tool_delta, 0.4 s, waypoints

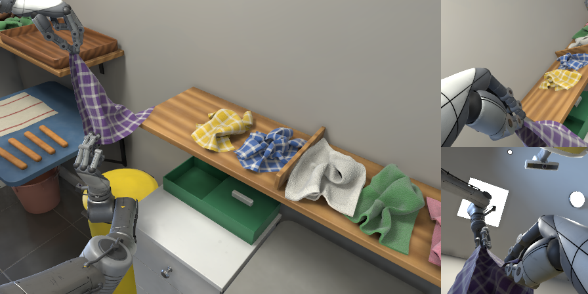R -302 563 762, 18 -76 63, -22 -65 -72, 0, tips 18 46 133, 25 59 135, 6 55 133, -11 47 60. L -336 331 808, 31 94 15, -85 35 -40, 0, tips 18 -48 133, 26 -56 135, 6 -55 134, -11 -46 61. Base. Camera 1637, 4 60 80, 100 -7 0

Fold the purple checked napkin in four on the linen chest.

R495489502501500500500t501517493i498491497m499494497r500499501 L495491510499500500500t501484492i497508496m499507497r500501500 B492500499
